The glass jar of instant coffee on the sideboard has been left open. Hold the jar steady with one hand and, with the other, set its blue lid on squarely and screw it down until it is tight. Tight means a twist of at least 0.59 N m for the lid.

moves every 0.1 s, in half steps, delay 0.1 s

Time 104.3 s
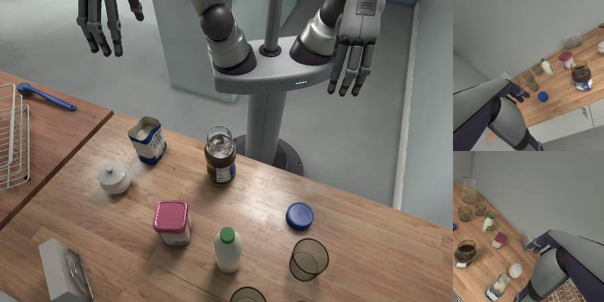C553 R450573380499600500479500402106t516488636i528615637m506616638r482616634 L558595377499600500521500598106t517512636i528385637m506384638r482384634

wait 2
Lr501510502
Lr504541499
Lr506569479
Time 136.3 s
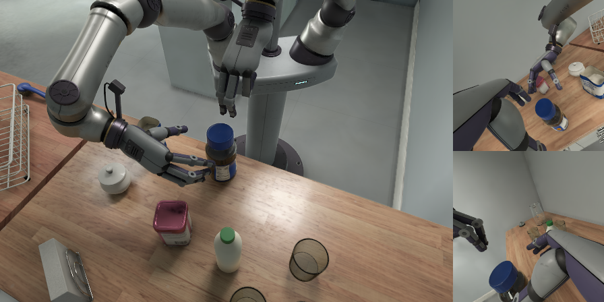C553 R479622346572553545550506414106t517490636i528612638m506613638r483613634 L504602367501600501540499592087t516500637i527397638m506397638r489469588

hold
hold
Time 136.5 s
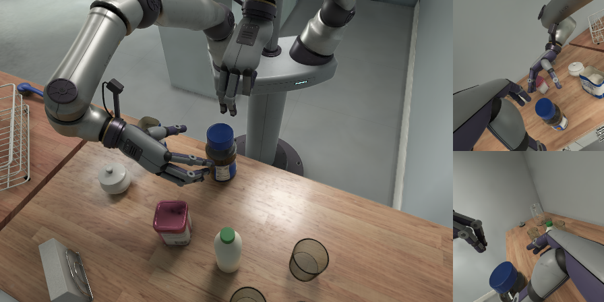C553 R479622346572553545550506414106t517490636i528612638m505613638r483613634 L504602367501600501540499592087t516500637i527397638m505397638r489469588

hold
hold
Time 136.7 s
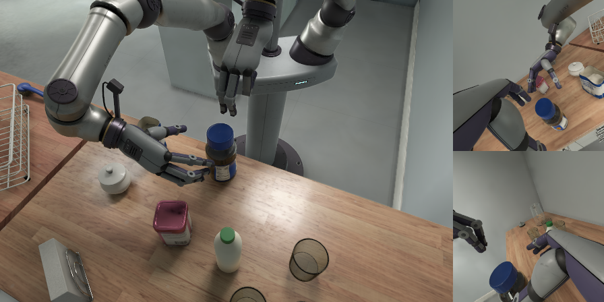C553 R479622346572553545550506414106t517490636i528612638m506613638r483613634 L504602367501600501540499592087t516500637i527397638m505397638r489469588

hold
hold
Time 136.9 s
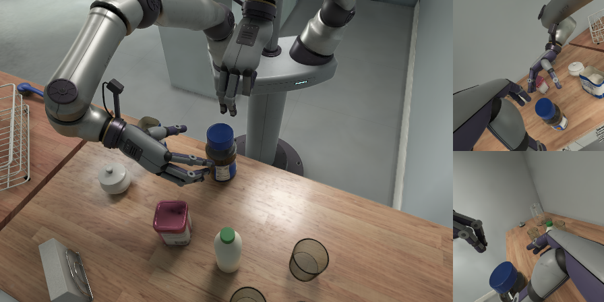C553 R479622346572553545550506414106t517490636i528612638m505613638r483613634 L504602367501600501540499592087t516500637i527397638m506397638r489469588

hold
hold
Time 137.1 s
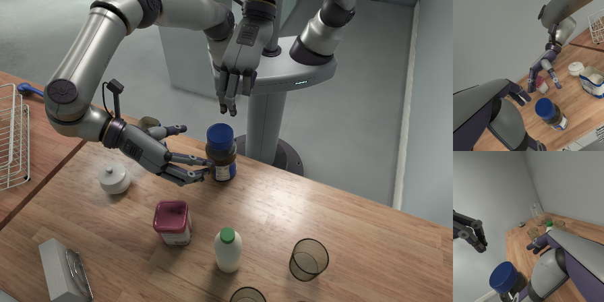C553 R479622346572553545550506414106t517490636i528612638m506613638r483613634 L504602367501600501540499592087t516500637i527397638m505397638r489469588

done
